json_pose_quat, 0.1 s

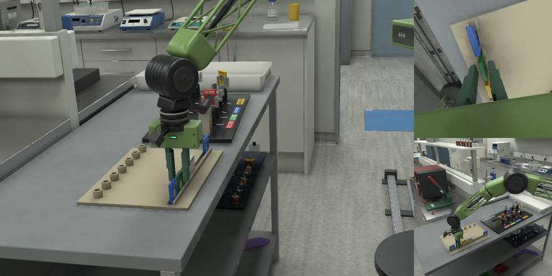R 1045 363 33, 0 0 -100, 86 -51 0, 22. Base. Camera 1320 1566 546, -26 -91 -32, -95 29 -6
{"arm": {"position": [1.045, 0.363, 0.033], "rotation": [0.001, 0.868, 0.497, 0.000], "gripper": 0.022}, "base": [0.000, 0.000, 0.000]}

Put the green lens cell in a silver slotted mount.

{"arm": {"position": [1.045, 0.363, 0.034], "rotation": [0.001, 0.870, 0.494, 0.000], "gripper": 0.000}}
